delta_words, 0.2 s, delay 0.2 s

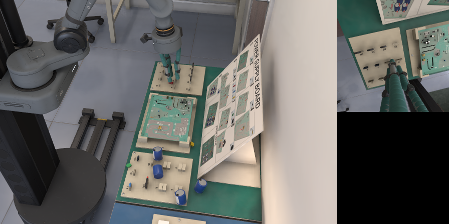R 18 931 1055, 13 99 -4, 36 -9 -93, 21. Base. Camera 1775, 0 73 68, 100 0 0

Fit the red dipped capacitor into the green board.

R left 1 down 4 near 3 cw 8 tipright 5 open 1 B500500500
